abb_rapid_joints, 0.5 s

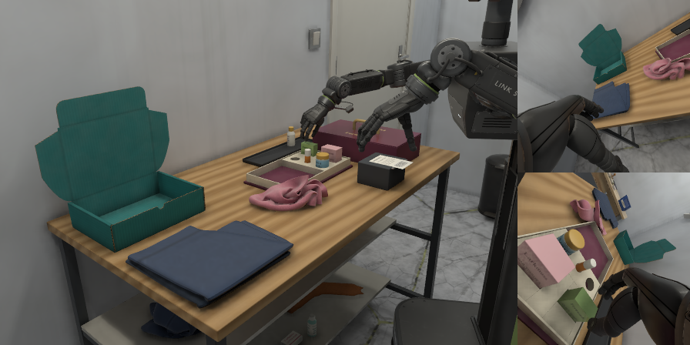R joints 62 58 -71 105 65 -46 -18, 564 -213 901, 33 -17 -93, 50 86 2, 38, tips 13 14 104, 20 65 106, 5 65 106, -9 34 55, -18 34 49. L joints -66 68 95 125 90 -81 14, 345 453 1087, 0 0 -100, -100 0 0, 81, tips 13 10 103, 18 -89 104, 3 -90 105, -11 -90 102, -24 -88 86. Torso joints 700. Base. Camera 420 1355 1376, 19 -91 -36, -98 -20 -3
T_ROB_R: MoveAbsJ [62.3,58.3,-71.3,104.9,65.4,-46.0,-18.4], vmax, fine, tool0;
T_ROB_R: g_MoveTo 38.3;
T_ROB_R: Set_thumb [12.9,13.7,104.5];
T_ROB_R: Set_index [20.2,64.7,105.7];
T_ROB_R: Set_middle [5.4,64.7,105.6];
T_ROB_R: Set_ring [-8.6,34.1,55.3];
T_ROB_R: Set_little [-18.4,33.6,49.0];
T_ROB_L: MoveAbsJ [-65.8,68.3,94.6,125.3,89.7,-81.1,13.9], vmax, fine, tool0;
T_ROB_L: g_MoveTo 80.6;
T_ROB_L: Set_thumb [12.6,10.4,103.3];
T_ROB_L: Set_index [17.7,-89.0,104.2];
T_ROB_L: Set_middle [3.3,-89.5,105.2];
T_ROB_L: Set_ring [-10.5,-90.1,102.1];
T_ROB_L: Set_little [-23.7,-87.9,85.7];
Set_torso [700.2];
Set_base [0.0,0.0,0.0];

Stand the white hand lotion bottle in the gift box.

T_ROB_R: MoveAbsJ [66.6,57.6,-66.6,90.6,81.9,-54.4,-18.8], vmax, fine, tool0;
T_ROB_R: g_MoveTo 38.6;
T_ROB_R: Set_thumb [13.0,13.1,104.5];
T_ROB_R: Set_middle [5.3,64.7,105.6];
T_ROB_R: Set_ring [-8.6,34.1,55.5];
T_ROB_R: Set_little [-18.0,32.6,50.3];
Set_base [-0.1,0.0,0.0];
